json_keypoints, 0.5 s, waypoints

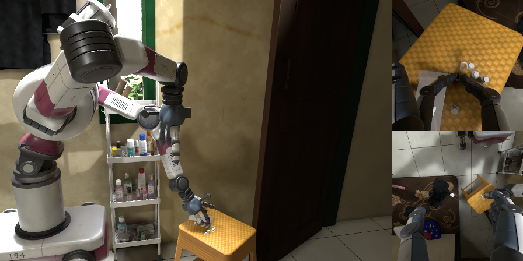R 498 -250 945, 0 0 -100, 0 100 0, 126, tips 0 -75 145, 23 74 147, 0 74 147, -23 74 147. L 705 26 459, 55 -19 -82, -42 -90 -8, 7, tips 0 13 145, 23 -100 131, 0 -11 148, -23 -100 131. Camera 360 -1128 1289, 22 93 -30, 97 -23 3
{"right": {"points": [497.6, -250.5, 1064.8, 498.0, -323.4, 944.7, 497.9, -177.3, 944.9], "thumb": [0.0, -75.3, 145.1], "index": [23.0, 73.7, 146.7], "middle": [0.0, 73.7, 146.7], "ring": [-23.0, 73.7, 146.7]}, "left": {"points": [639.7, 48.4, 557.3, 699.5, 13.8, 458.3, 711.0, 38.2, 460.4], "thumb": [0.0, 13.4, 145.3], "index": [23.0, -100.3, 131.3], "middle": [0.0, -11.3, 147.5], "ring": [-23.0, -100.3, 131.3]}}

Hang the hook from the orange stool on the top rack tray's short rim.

{"right": {"points": [498.2, -250.4, 1064.8, 498.5, -323.3, 944.7, 498.4, -177.2, 944.9], "index": [23.0, 73.6, 146.8], "middle": [0.0, 73.6, 146.8], "ring": [-23.0, 73.6, 146.8]}, "left": {"points": [641.5, 50.1, 563.4, 702.0, 18.6, 464.2, 710.5, 36.6, 465.6], "thumb": [0.0, 7.7, 143.1], "index": [23.0, -92.3, 137.4], "middle": [0.0, -2.3, 143.5], "ring": [-23.0, -92.3, 137.4]}}
